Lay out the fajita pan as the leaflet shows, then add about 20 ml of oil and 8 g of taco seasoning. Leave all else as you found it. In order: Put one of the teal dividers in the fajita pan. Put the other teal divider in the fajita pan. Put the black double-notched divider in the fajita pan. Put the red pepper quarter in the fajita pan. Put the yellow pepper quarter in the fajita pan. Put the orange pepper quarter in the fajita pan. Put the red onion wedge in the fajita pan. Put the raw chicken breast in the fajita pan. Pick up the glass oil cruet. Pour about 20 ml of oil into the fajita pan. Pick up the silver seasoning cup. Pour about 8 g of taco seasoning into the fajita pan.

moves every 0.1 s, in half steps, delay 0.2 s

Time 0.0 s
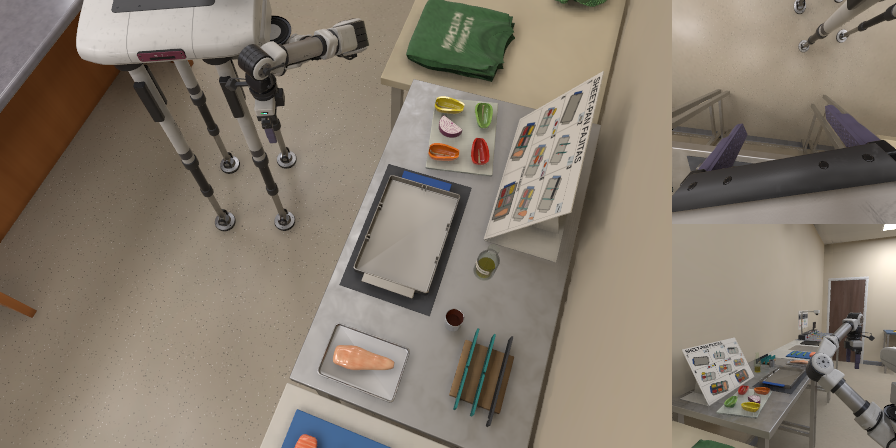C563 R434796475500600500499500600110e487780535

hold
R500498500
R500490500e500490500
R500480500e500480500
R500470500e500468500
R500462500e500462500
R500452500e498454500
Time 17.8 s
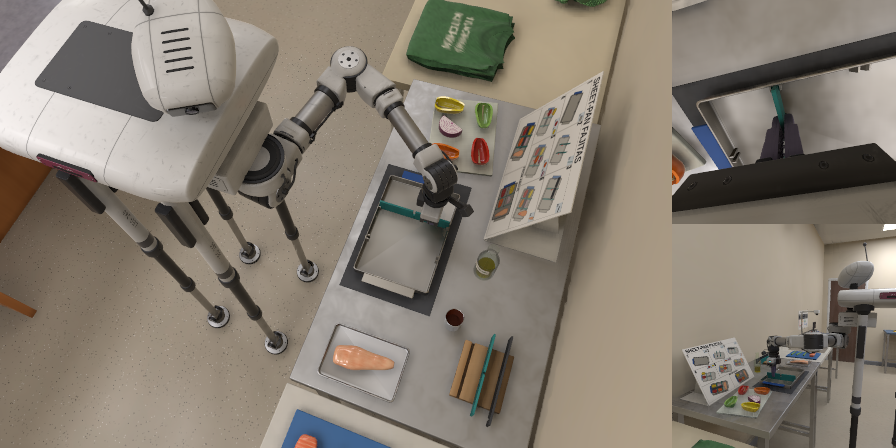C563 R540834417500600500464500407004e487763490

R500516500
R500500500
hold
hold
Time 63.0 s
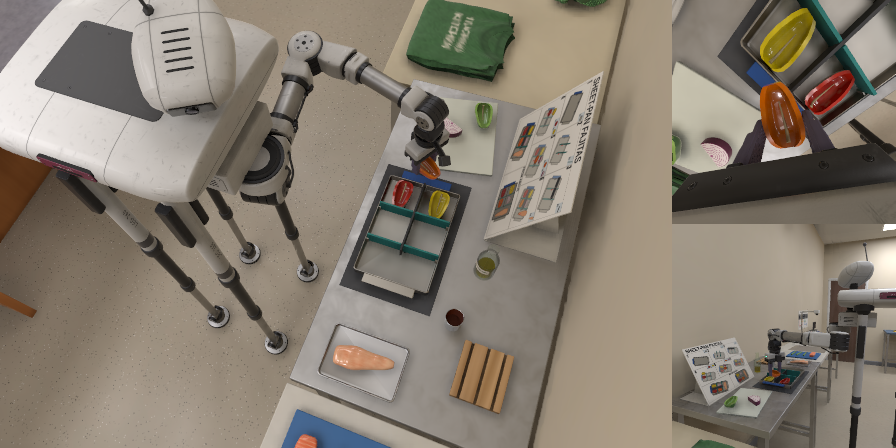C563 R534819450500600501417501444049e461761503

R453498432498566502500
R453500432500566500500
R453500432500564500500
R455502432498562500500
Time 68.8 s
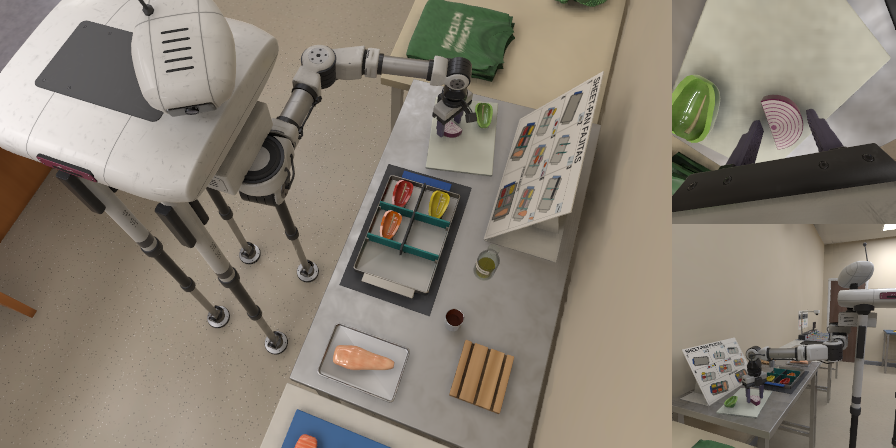C563 R558837494500600500423500436061e467772501

R500500500500500500496
hold
R500500500500500500496
hold
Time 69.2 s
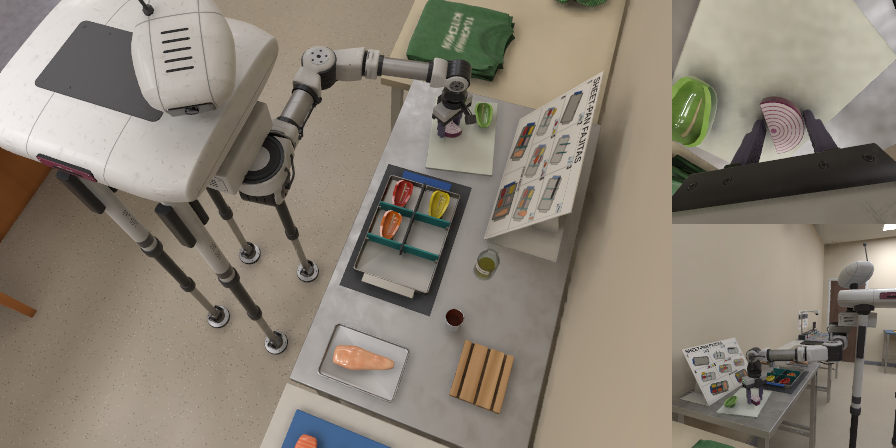C563 R558838494500600500423500436053e467773501

R500500500500498500496
hold
R500500500500500500496
hold
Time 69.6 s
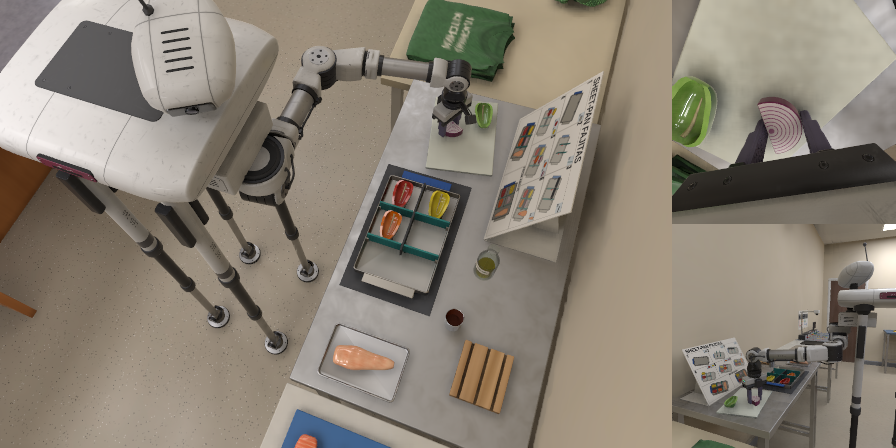C563 R558838494500600500424500436045e467773501

R500494500500500500496
R500472500
R498446494500496500500
R493428470500482500500
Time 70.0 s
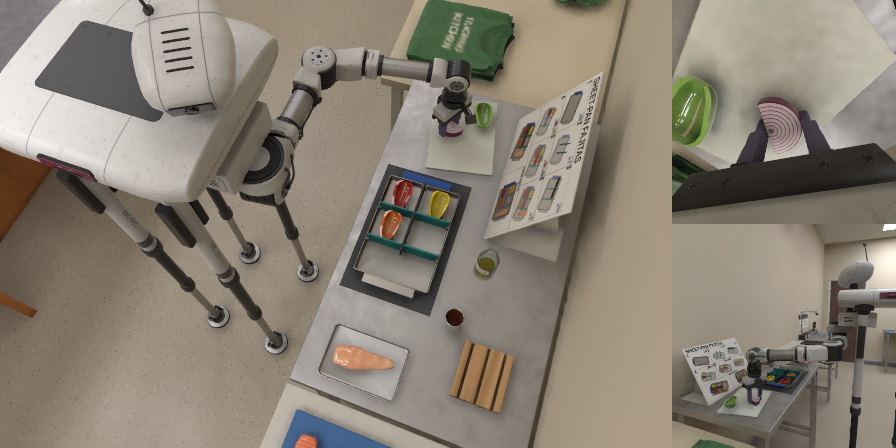C563 R558838494500600500424500435043e467773501

R485426443500466500500
R480444419500448500500e494472500
R478466409500436502500e496486500
R476486403498432502500e502488498
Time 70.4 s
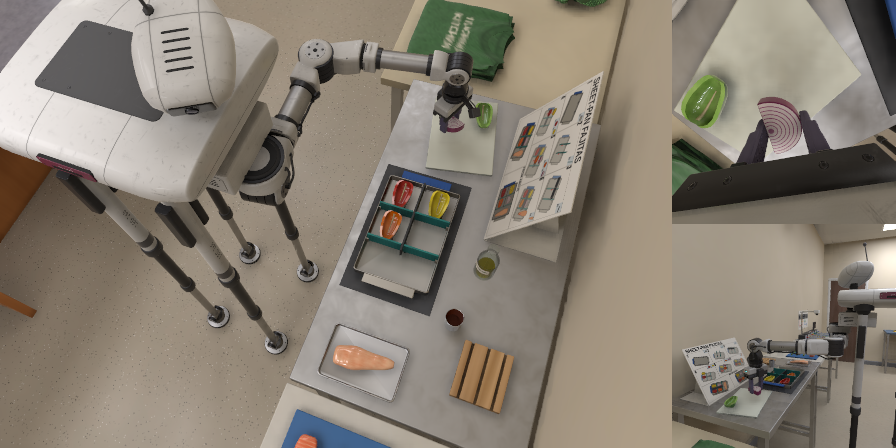C563 R556825489500600500432501427043e466766502

R476494403498430500500e506484496
R476498401500430500500e512484493
R476496401500430502500e520488491
R476498403498430502500
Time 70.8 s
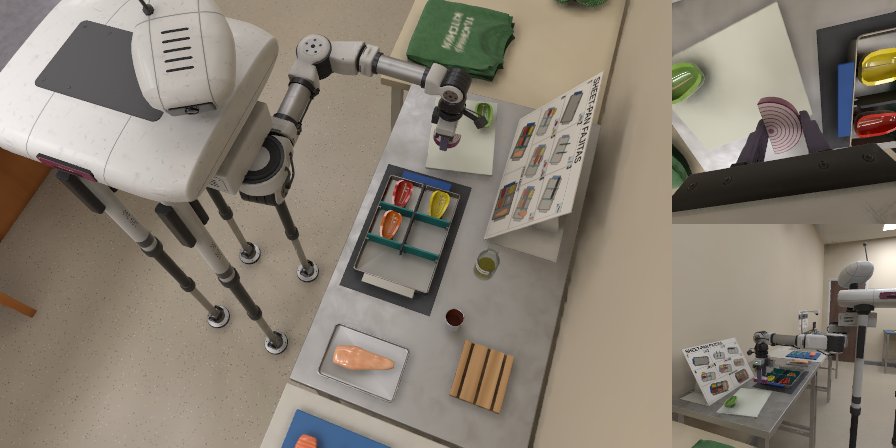C563 R551820469501600500473500404043e466762501

R476498403498428500500
R476498403500428500500
R476498403500428500500
R478500403500430500500
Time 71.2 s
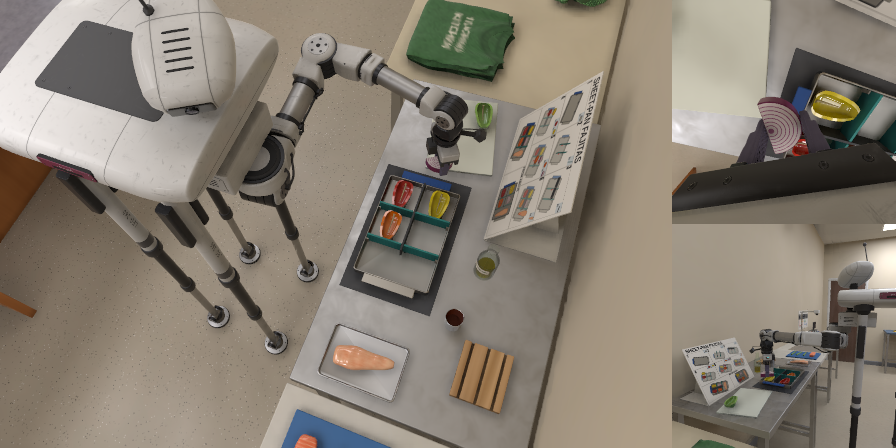C563 R546820449500600500522500402043e470759499

R478498401500430500500
R476498403498430502500
R476500403498432500500e551488466
R476508403500440500500
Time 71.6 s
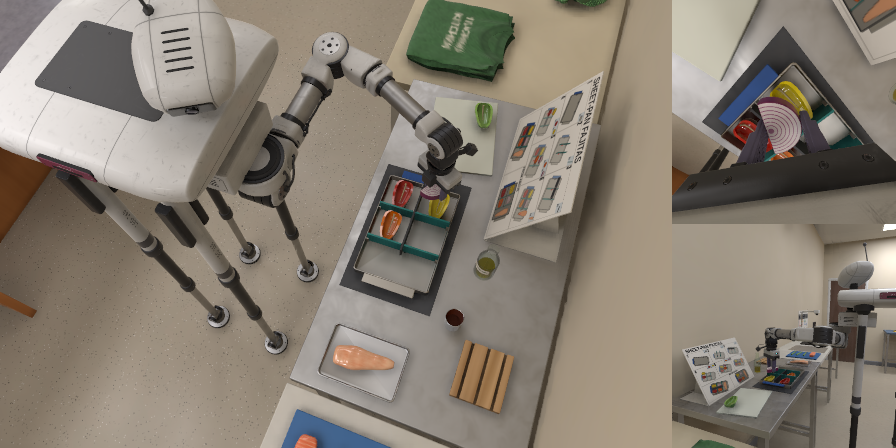C563 R542820429501600501566500425043e479755494

R478516407500454500500
R485528433500472500500
R490534464
R497524486498496500500
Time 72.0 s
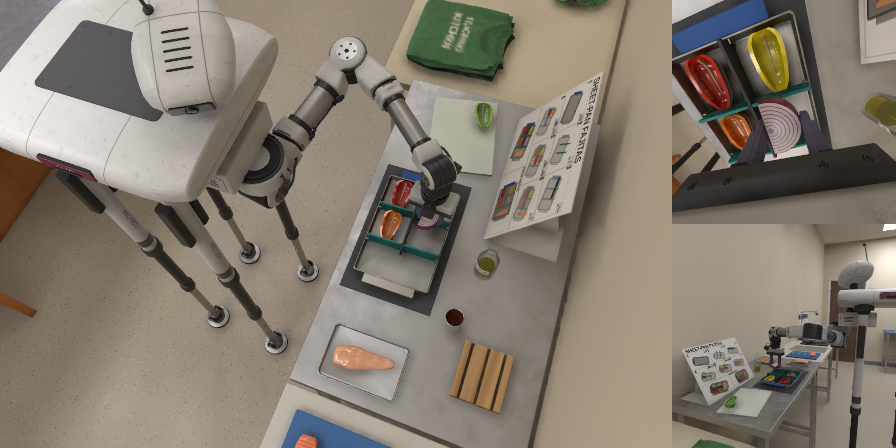C563 R537821409501600500591500458043e490752486

R500510496
hold
hold
hold
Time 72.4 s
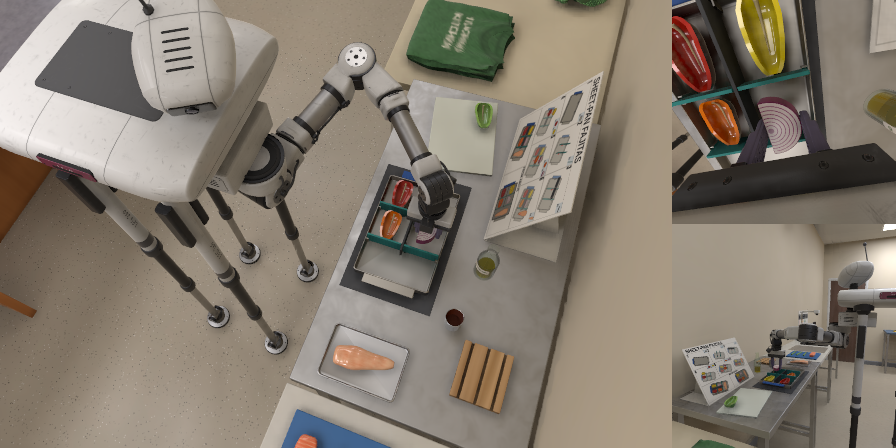C563 R536826404500600500593500463043e493754484

R498518504
R498538506500502500500
R498548504
R500546502
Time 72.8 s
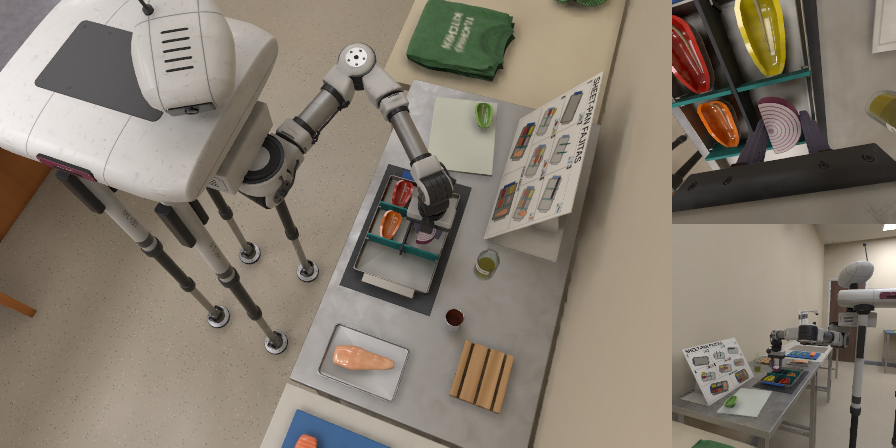C563 R535828405500600500593500463043e493754484

R500538500
R500526500500500500510
R500514500500500500509
hold
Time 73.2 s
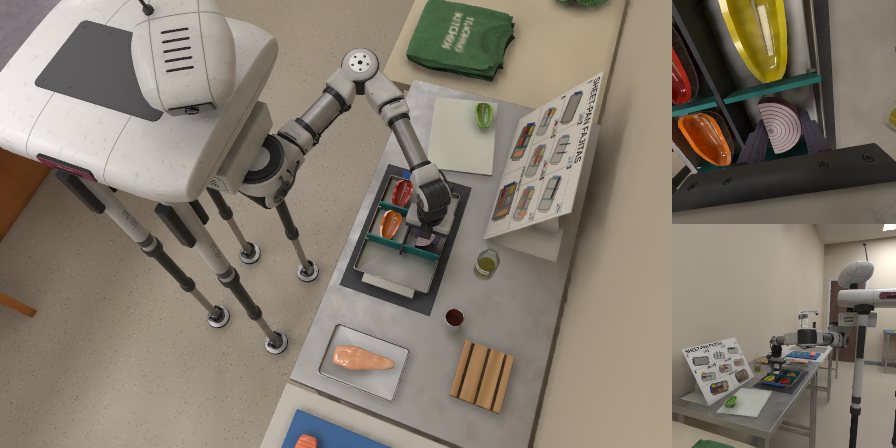C563 R535837405500600500593500462043e494759484

hold
hold
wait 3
R500474500
R500446498
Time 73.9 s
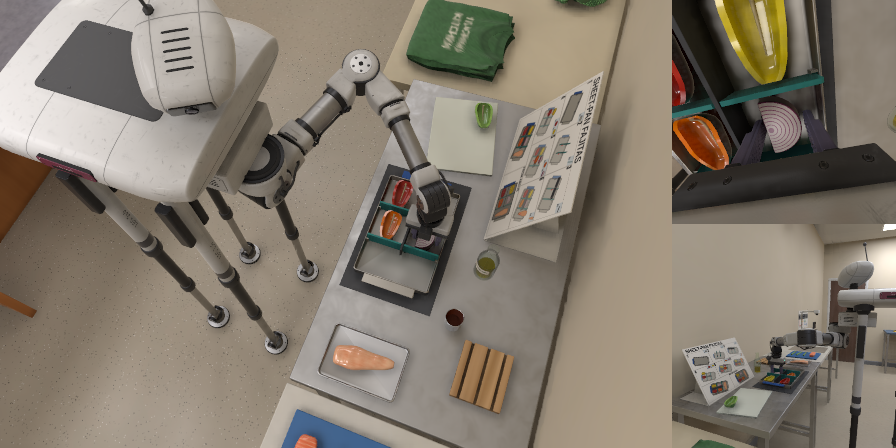C563 R535838405500600500593500462052e495760484

R496428492500502500500
R487428479500508500507
R468440447502522500500
R448458416500540500515e540484456
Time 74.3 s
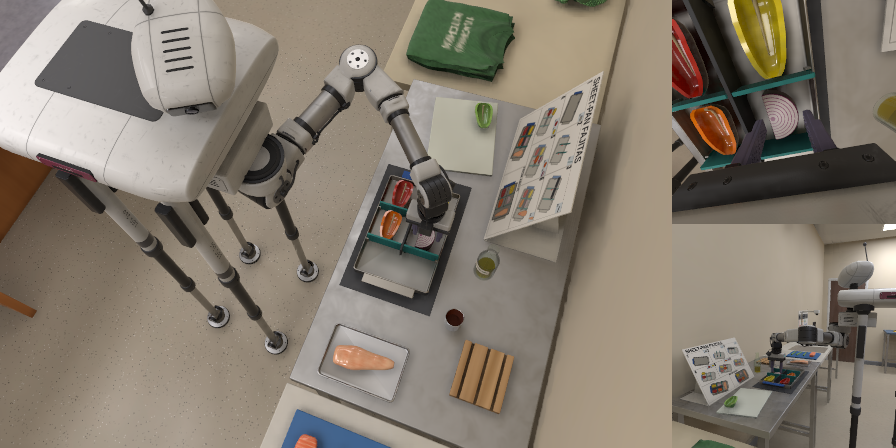C563 R535829404500600500593500462052e493755484

R437476397500554502500e556496444
R433490391500560502508e565502427
R431496389500564500500
R431498389500564500503
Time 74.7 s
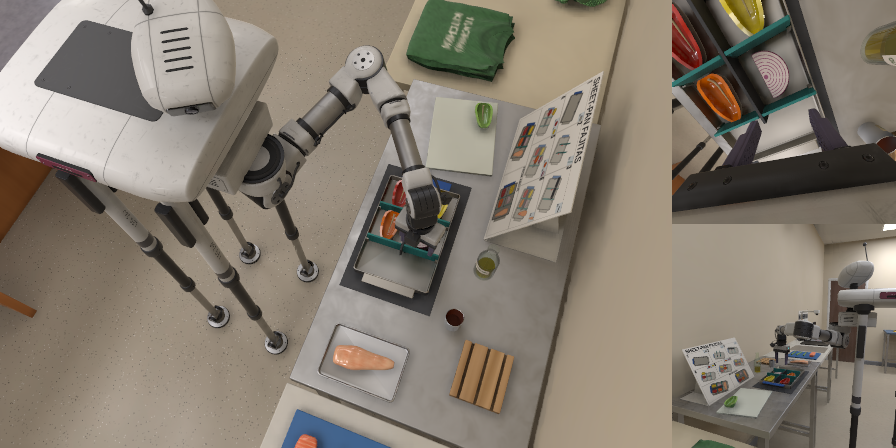C563 R526820390500600500580500440067e500750476

R431498391500564500500
R433498391500564502500
R433498391498564502500
R433498389498564502500e543512376
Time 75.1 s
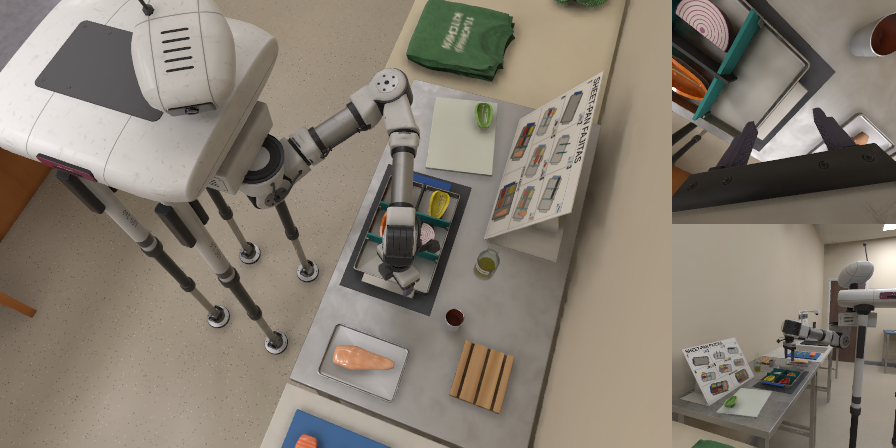C563 R512819367500600501546501411078e514750456

R433498389498564500500e532512368
R435500391498560500500e522512369
R440510399498548500500e511514373
R446518412500536500500e503514388
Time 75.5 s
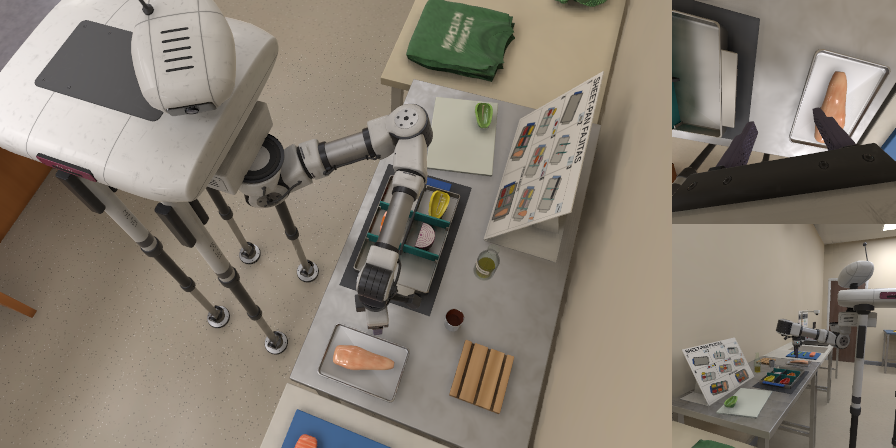C563 R498818344500600501501501400078e522752431

R463530442500520500500e501518426
R483536471
R496528492
hold
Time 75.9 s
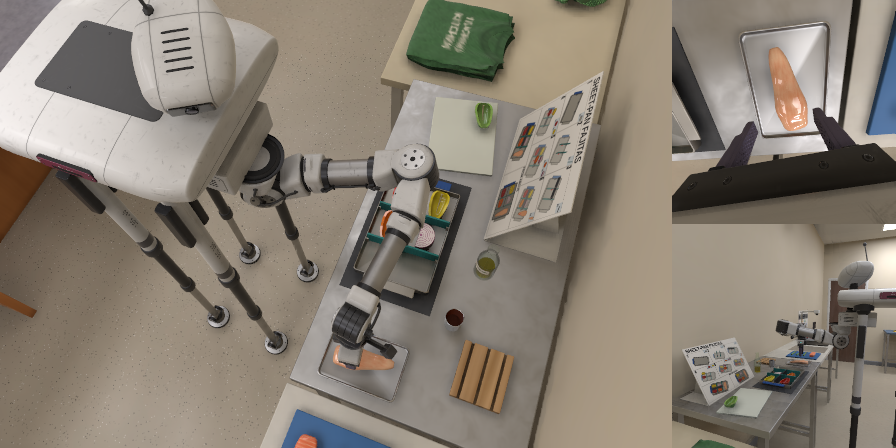C563 R487822326500600501474501403078e524754408

hold
hold
R494518500498502500500
R490538500
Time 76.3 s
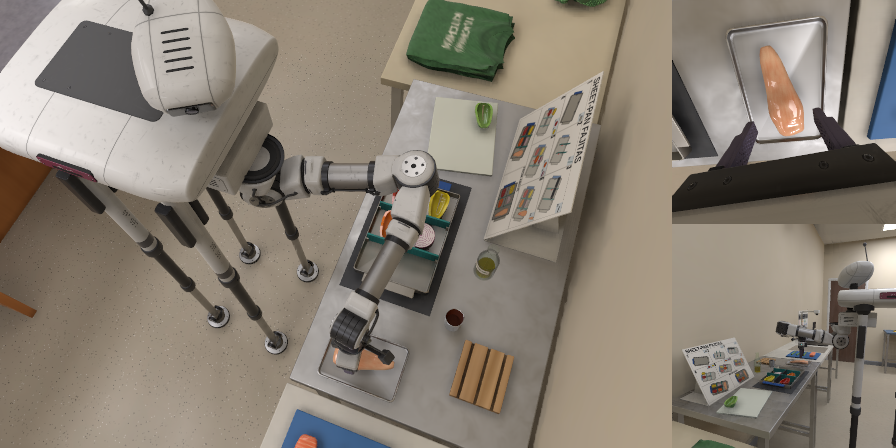C563 R486825325500600501474501403078e524756407

R490548500
R494546500
R496542500
R498536500500500500495
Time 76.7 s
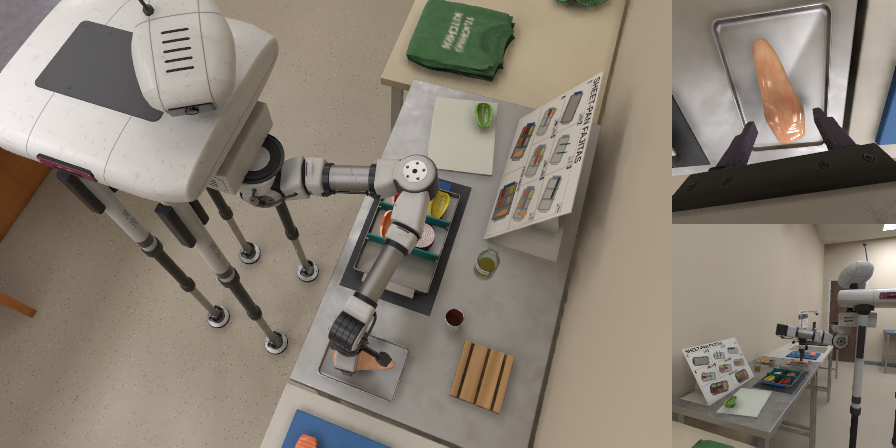C563 R484833325500600500473500404078e524759406

R502520500
R502508500500500500495
hold
R500500500500500500495
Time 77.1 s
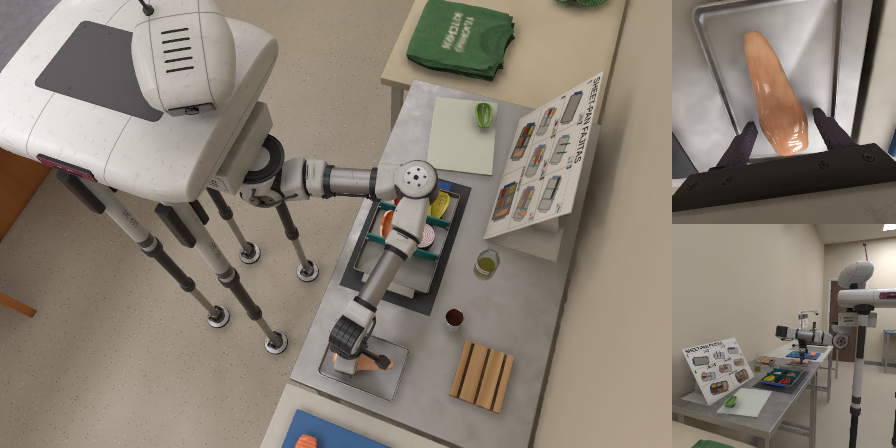C563 R484839325500600500473500404073e525762405

hold
R500498500500500500495
hold
R500500500500500500495
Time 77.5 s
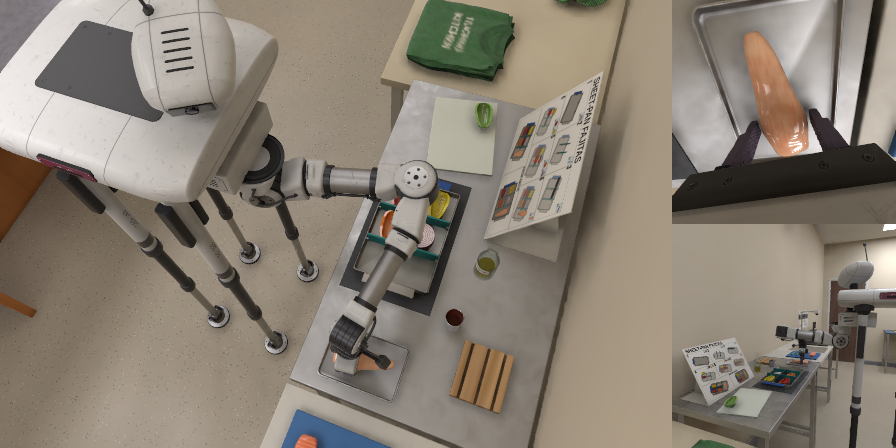C563 R484839325500600500473500404063e525763405

hold
R500500500500500500495
hold
R500496500500500500495
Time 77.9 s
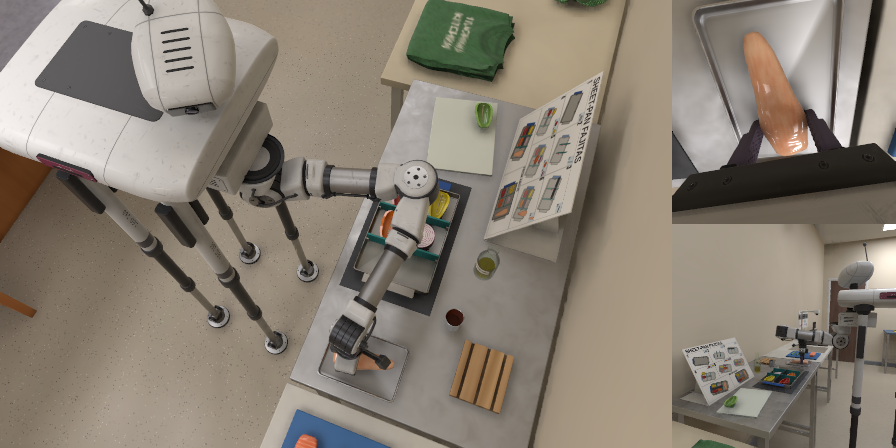C563 R484839325500600500473500404058e525762405

R500472502500502500504
R502446504498508500500
R507434514498526500500
R513438523500544500500
R519452531502560500504
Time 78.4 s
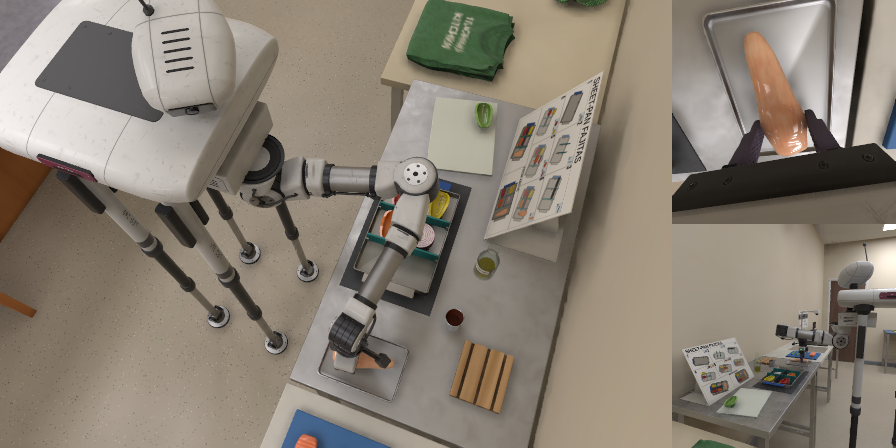C563 R484833326500600500471500404056e524760406

R522466535500568500500
R522478539500570500500
R524484541500572500500
R524488541500572500500e500516550
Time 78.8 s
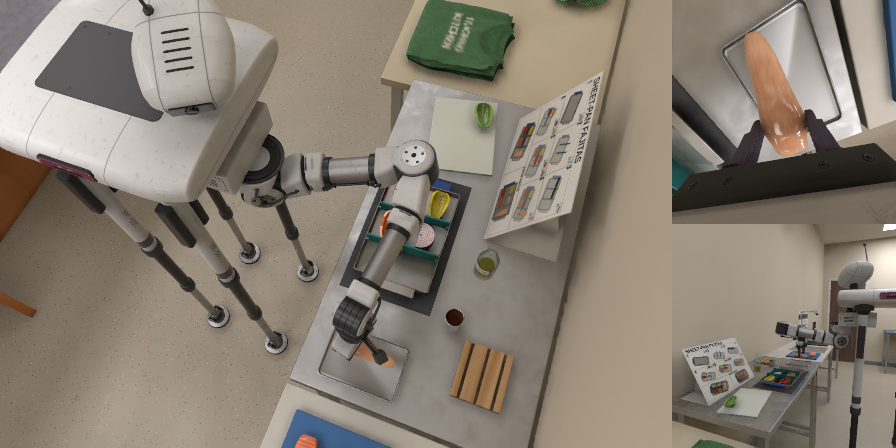C563 R488823331500600500437500422056e524756414

R526492543500572500500
R524494543500572500500
R526496543500572500500
R524498543500572500500
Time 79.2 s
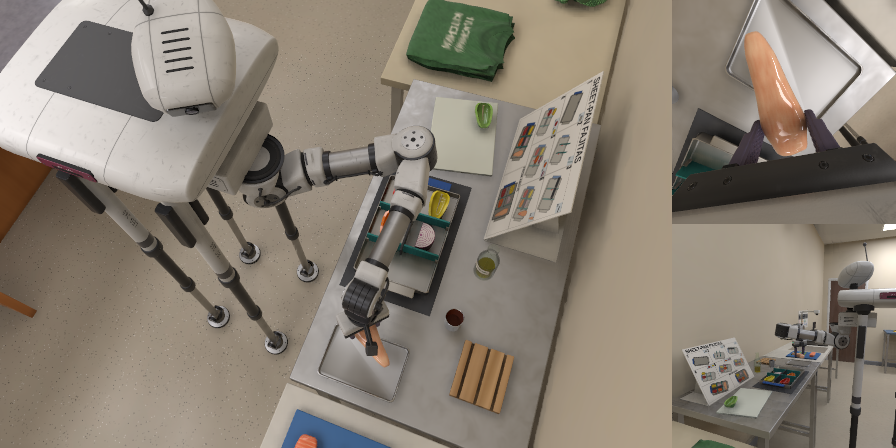C563 R493821340500600499407500463056e524758425

R526498543500572500500
R526498543500572500500
R526498543500572500500
R524500543500572500500
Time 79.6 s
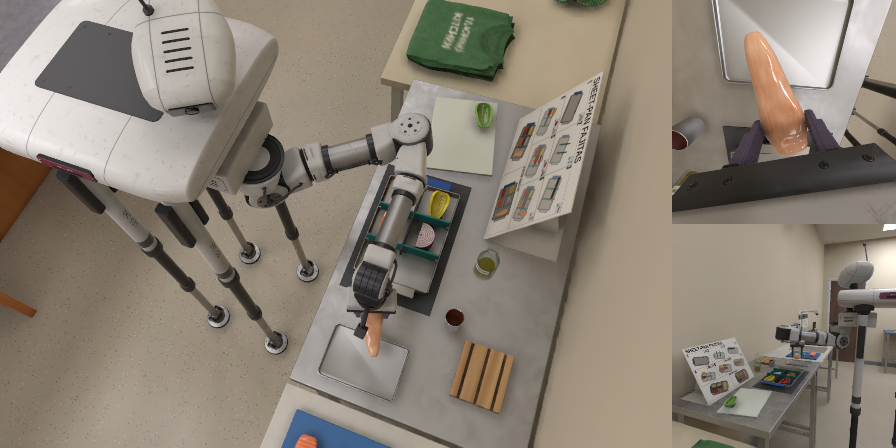C563 R498820349500600499401500513056e523761436

R524498543500572500500
R524498541500572500500
R526498543500572500500
R526498543500572500500
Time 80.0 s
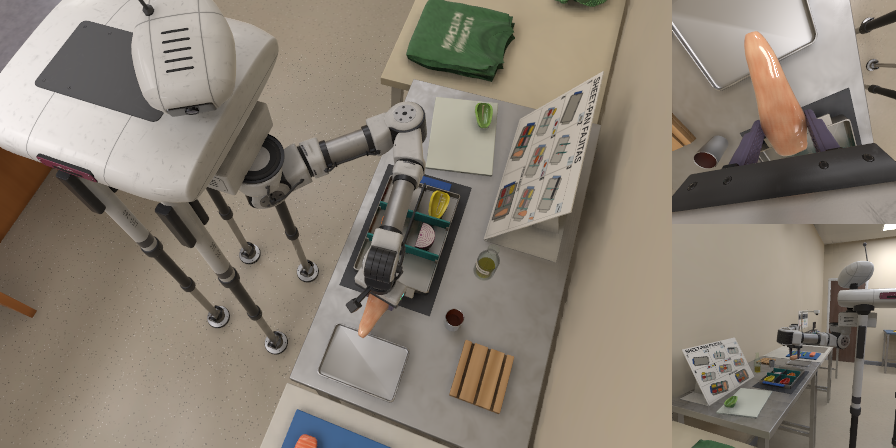C563 R503820358500600500420500560056e520764447

R526498543500572500500
R524500541500572500500
R524500543500572500500
R526500543500572500500
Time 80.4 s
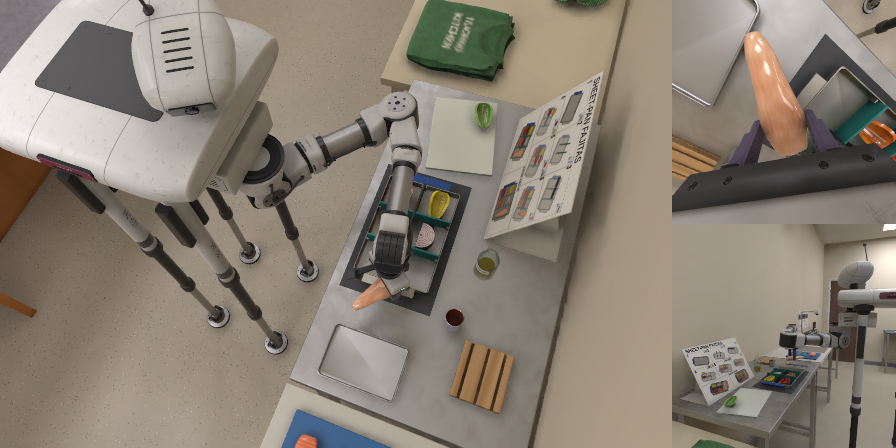C563 R509820366500600500460500592056e516767457

R526502543498572498500
R528508547500564498500
R528514547500554500500
R522524537500534500500
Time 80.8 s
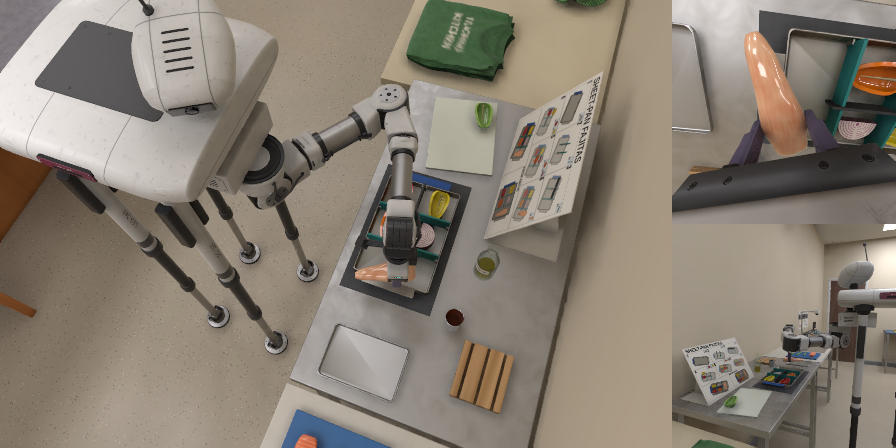C563 R514820375500600499510501599056e512770466

R515532525500516500500
R507526514
R502510504500502500500
hold
